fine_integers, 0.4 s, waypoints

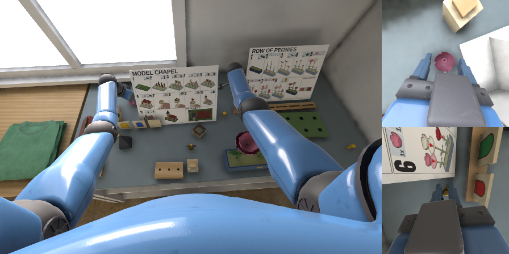R 699 -344 42, 5 -35 -93, -99 -16 0, 18. L 732 281 39, 30 -19 -93, -52 -85 0, 67. Base. Camera 96 -6 792, 49 -4 -87, -9 -100 0
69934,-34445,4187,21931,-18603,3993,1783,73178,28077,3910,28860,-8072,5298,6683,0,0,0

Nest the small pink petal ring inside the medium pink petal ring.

69937,-34462,4163,21933,-18618,4000,46,73228,28064,3727,28914,-7951,5322,2683,-3,3,-1
